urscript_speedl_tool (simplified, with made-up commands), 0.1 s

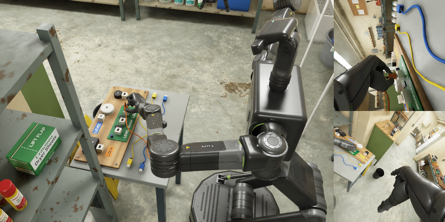R 201 638 1194, 0 100 0, -98 0 21, 72, tips 15 -12 123, 15 106 124, 6 44 74, -10 40 66, -21 39 60. L -194 991 934, -80 56 22, -15 16 -98, 3, tips 14 -34 123, 16 -59 125, 6 -45 63, -10 -43 56, -22 -42 51. Base. Camera 1910, -1 74 68, 100 1 0

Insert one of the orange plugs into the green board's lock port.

right: speedl(in_tool([0.000, 0.000, 0.000, 0.00, 0.00, 0.00]), a=5)
right: rq_move(65)
right: set_thumb([0.000, 0.000, 0.000])
right: set_index([0.000, 0.000, 0.000])
right: set_middle([0.000, 0.000, 0.000])
right: set_ring([0.000, 0.000, 0.000])
right: set_little([0.000, 0.000, 0.000])
left: speedl(in_tool([0.023, 0.013, 0.011, 0.08, 0.09, 0.29]), a=5)
left: rq_move(255)
left: set_thumb([-0.045, -0.001, 0.009])
left: set_index([-0.003, 0.011, -0.001])
left: set_middle([0.000, 0.000, 0.000])
left: set_ring([0.000, 0.000, 0.000])
left: set_little([0.000, 0.000, 0.000])
set_base([0.000, 0.000, 0.00])
